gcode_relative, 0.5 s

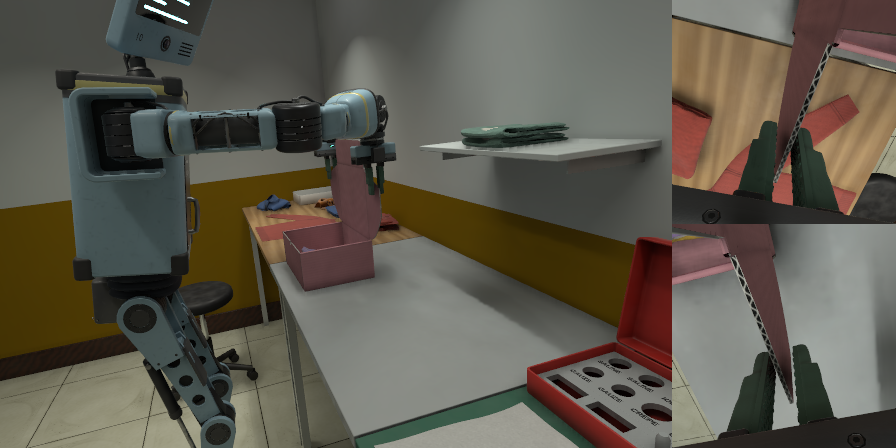R 560 -153 274, 0 -2 -100, 100 0 0, 16. L 559 262 275, 0 3 -100, -100 0 0, 13. Base. Camera 148 -1209 466, 26 94 -24, 95 -29 -10

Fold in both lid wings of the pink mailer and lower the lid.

T1 G91 G1 X0.0 Y0.0 Z0.0 A0.0 B0.0 C0.0 S8.6
T2 G91 G1 X0.0 Y0.4 Z0.9 A0.0 B0.0 C0.0 S5.1
